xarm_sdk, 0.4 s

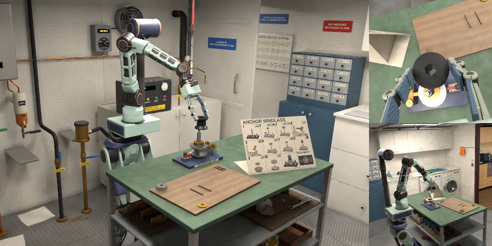R 518 120 1141, 57 1 -82, 2 -100 0, 71. Base. Camera 1873 -1194 1640, -72 64 -28, 66 75 3
arm.set_servo_cartesian([517.7, 119.7, 1140.7, -179.9, -34.5, 1.1])
arm.set_gripper_position(438)
base.move(0.0, 0.0, 0.0)

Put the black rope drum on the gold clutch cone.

arm.set_servo_cartesian([491.0, 136.4, 1141.7, -179.9, -34.6, 1.1])
arm.set_gripper_position(377)
